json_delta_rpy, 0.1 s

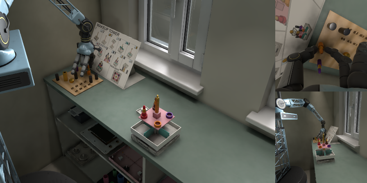R 520 503 64, -3 -3 -100, -74 -67 5, 20, tips 0 -23 176, 30 121 161, 0 21 178, -30 125 157. Base. Camera 165 -1034 1009, 33 73 -59, 91 -41 0

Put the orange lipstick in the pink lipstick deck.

{"arm": {"position": {"x": 0.1, "y": 0.0, "z": -0.4}, "grip": 0.08, "thumb": {"thumb_x": 0.0, "thumb_y": 1.8, "thumb_z": 0.0}, "middle": {"middle_x": 0.0, "middle_y": -1.3, "middle_z": 0.0}}}
